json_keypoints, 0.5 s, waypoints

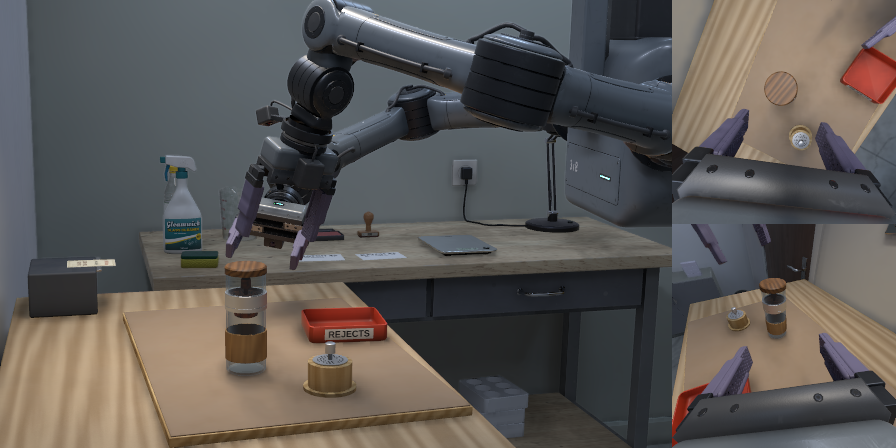R 591 -92 1199, 28 88 -39, 96 -24 15, 94. L 579 120 1280, 26 -19 -95, -89 -42 -16, 94. Base. Camera 660 1487 1544, -12 -98 -19, -99 12 1
{"right": {"points": [556.8, -197.0, 1245.3, 536.0, -77.8, 1190.3, 645.3, -105.5, 1207.1]}, "left": {"points": [548.0, 142.7, 1394.0, 528.0, 96.4, 1271.1, 629.9, 144.1, 1289.4]}, "base": [0.0, 0.0, 0.000]}

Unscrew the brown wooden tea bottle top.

{"right": {"points": [597.1, -100.9, 1157.1, 556.8, 23.9, 1135.6, 669.7, 8.3, 1135.9]}, "left": {"points": [621.8, 82.1, 1372.6, 566.7, 67.2, 1252.6, 677.0, 95.7, 1252.5]}, "base": [-0.1, 0.1, 0.000]}
